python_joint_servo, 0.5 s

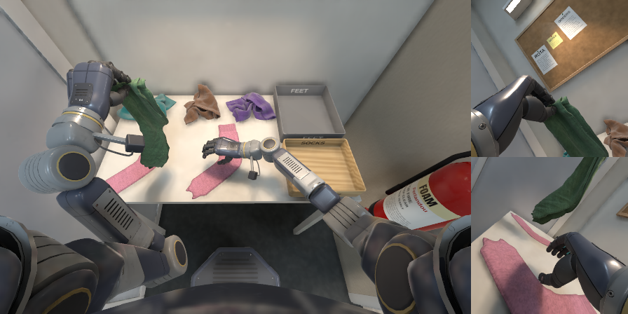R joints 21 32 -64 59 107 -45 -91, 494 89 865, 12 56 -82, 17 80 57, 50, tips 15 14 125, 21 79 126, 4 79 125, -13 80 122, -27 82 110. L joints -23 15 45 140 23 -64 -21, 472 249 1232, 82 1 -57, -57 0 -82, 1, tips 14 -36 125, 20 -52 126, 3 -52 127, -13 -47 122, -28 -49 109. Torso joints 662. Base. Head 0 58. Camera 102 0 1508, 53 0 -85, 0 -100 0
right.servo_j([0.372, 0.560, -1.112, 1.035, 1.865, -0.792, -1.587])
right.gripper.move(0.050)
right.move_thumb(0.015, 0.014, 0.125)
right.move_index(0.021, 0.079, 0.126)
right.move_middle(0.004, 0.079, 0.125)
right.move_ring(-0.013, 0.080, 0.122)
right.move_little(-0.027, 0.082, 0.110)
left.servo_j([-0.405, 0.257, 0.781, 2.452, 0.402, -1.118, -0.365])
left.gripper.move(0.001)
left.move_thumb(0.014, -0.036, 0.125)
left.move_index(0.020, -0.052, 0.126)
left.move_middle(0.003, -0.052, 0.127)
left.move_ring(-0.013, -0.047, 0.122)
left.move_little(-0.028, -0.049, 0.109)
torso.move(0.662)
base.move(0.000, 0.000, 0.000)
head.move(-0.001, 1.012)

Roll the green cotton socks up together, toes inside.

right.move_middle(0.004, 0.080, 0.125)
left.servo_j([-0.186, 0.344, 0.838, 2.426, 0.734, -1.408, -0.519])
left.gripper.move(0.000)
left.move_thumb(0.017, -0.057, 0.117)
left.move_index(0.019, -0.039, 0.121)
left.move_middle(0.004, -0.044, 0.123)
